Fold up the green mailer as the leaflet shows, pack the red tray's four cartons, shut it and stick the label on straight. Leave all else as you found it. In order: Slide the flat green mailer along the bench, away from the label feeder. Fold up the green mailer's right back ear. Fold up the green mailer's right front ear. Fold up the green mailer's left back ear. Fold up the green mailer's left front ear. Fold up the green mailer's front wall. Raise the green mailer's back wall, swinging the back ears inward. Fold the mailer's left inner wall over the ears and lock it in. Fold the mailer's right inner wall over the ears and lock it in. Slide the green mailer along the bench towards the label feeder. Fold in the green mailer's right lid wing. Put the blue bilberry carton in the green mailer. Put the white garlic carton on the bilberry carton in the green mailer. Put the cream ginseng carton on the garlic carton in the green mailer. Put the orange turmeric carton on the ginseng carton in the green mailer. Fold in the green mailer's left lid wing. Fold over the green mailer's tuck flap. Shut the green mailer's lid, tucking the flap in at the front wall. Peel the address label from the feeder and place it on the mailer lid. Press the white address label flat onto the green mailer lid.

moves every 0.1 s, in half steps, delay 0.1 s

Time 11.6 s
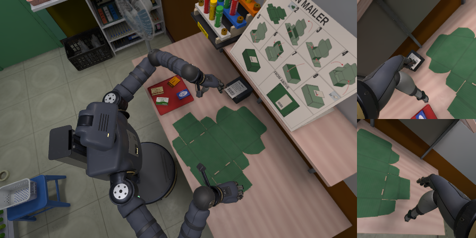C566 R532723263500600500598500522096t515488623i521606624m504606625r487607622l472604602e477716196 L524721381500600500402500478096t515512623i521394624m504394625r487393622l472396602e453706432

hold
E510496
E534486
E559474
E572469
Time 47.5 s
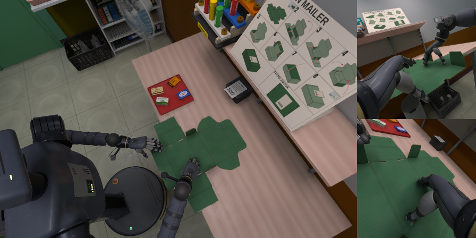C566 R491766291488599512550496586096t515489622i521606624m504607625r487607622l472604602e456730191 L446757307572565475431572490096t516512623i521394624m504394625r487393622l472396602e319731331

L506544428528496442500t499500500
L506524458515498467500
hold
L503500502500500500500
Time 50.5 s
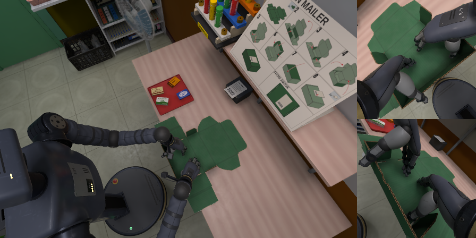C566 R491766291488599512551496586096t516489623i521606624m504607625r487607622l472604602e456731191 L473759310465590473411459479096t513512623i521394624m505393625r488393621l472396602e396738328

Rm500489502 L500520500t505493503
Rt499504501i500499500m500490502r500499500 Lt505492503m499501501
R499496494t499517502i500491501m500488500r500491500l500493504 L501526498t505490503
R501448496t499519502i500487501m500487500r500488500l500491505 L501534498t505489503e493500510
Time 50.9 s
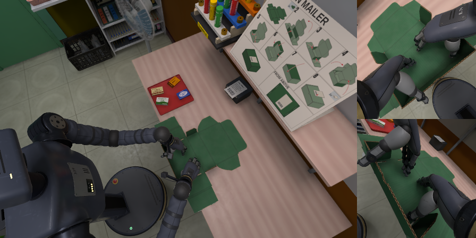C566 R491766291488599511551496586096t515490623i521605624m504607625r487606622l472604602e456730191 L473759310466590473411460479096t514515622i521394624m505393625r488393622l472396602e396738328

R523410501498484503500t500515501i500486501m500489500r500488500l501491504 L498536499e491500513
R553404503496458499500t500510500i500488500m500488500r500488500l501490504 L496536499500500507500t505483506m499498501
R575428501494438498500t500509500i500488500m500488500r500488500l500492503e583440537 Lt507481507r500498500
R587454502496426499500t500509500i500489500m500488500r500488500l500487502e575442553 Lt507481506m498498501r500498500
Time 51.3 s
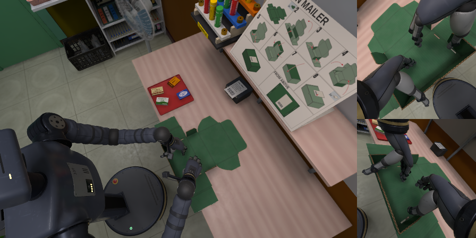C566 R496749291486599505533500594062t515510625i521587625m504588626r488589622l473592608e470721195 L473760310466590473411460479096t516518621i521394624m505395625r488395622l472396602e396738330

R589476503499422502500t500509500i500488500m500488500r500488500l500488500 Lt505481505r500497499
R587492502500424500500t500508500i500489500m500488500r500488500l500491499 Lt505481505m498497501r500496499
R578512501503432499500t501504499i500497499m500498499r500493500l500494499 Lt504483504m498496501
R564534501502444501500t502517496i500491498m500495499r500495500l500495500 Lr500495499
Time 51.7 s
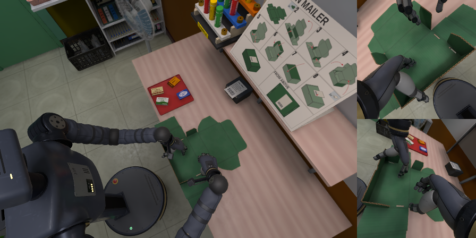C566 R512744290486599497484501599040t515520625i521574626m504575626r488576622l473578609e480711207 L473760310466590474411461479096t516511623i521394624m505396625r488395622l472396602e396738330

R543554499500464500500t500500499i500499500m500499500
R524568499500484500500t500508498i500494499m500495499 Lm498495500
R511560498t499494502i500502501m500499501 Lt503486503
R506532499t500503500i500499500m500499500 Lm497495500r499496498
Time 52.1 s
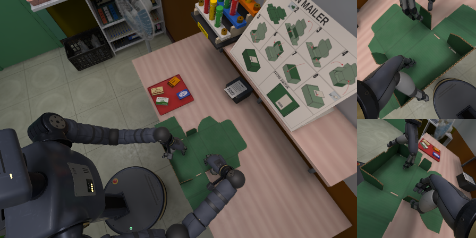C566 R520755290486599494456500590026t515528623i521568624m504570625r488571622l473573609e483706221 L473760310467591474410461479096t516510623i521394624m504395625r488393622l472396602e396738330

Rt500495502i500502501 Lm497494500
R506506502 Lt503486503
Lr500499500
Rt500498500
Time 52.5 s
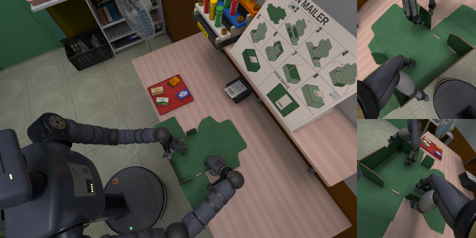C566 R520757290487599494457500590031t515524625i521570625m504570625r488571622l473573609e483707221 L473760310467591474410461479096t516510623i521394624m504395625r487390620l472396602e396738330

L497536501499498509500m498493500r500501501
Lt503487503r500502501
R509504501 Lt503488503
Lt503489503m498492500r500503501
R508504503500500500500 Lt503490503
L496536499m498491499r500504501
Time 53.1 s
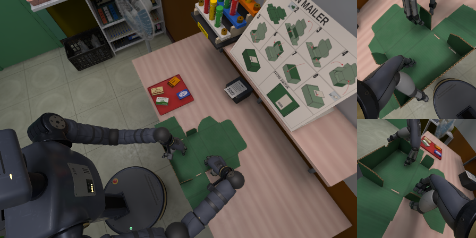C566 R521757290487599494457500590032t515523624i521570625m504570625r488571622l473573609e483707221 L473760310467591474410461478096t515512623i521394624m504396626r487391621l472396602e396738330

Lt503489503
Rt500505500i500496500m500497500r500495500l500496500 Lt503488503m498490499
Ri500495500m500496500l500495500 Lr500499500
Rt500505500i500495500m500496500r500495500l500495500 Lm498490499
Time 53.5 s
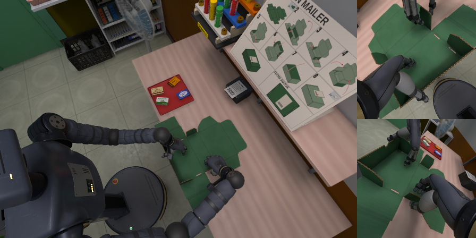C566 R521757290487599494457500590026t515526624i521567625m504568625r488567622l473570609e483707221 L473760310467591474410461478096t515511623i521394624m504396625r487394622l472396602e396738330

Rt500505500i500495500m500496500r500495500l500495500 Lm498489499
Rt500504500i500495500m500496500r500495500l500495500 Lt503492502
Rt500504500i500495500m500496500r500495500l500495500 Lt503493502
Rt500504500i500495500m500496500r500494500l500495500 Lt503494501m498488498
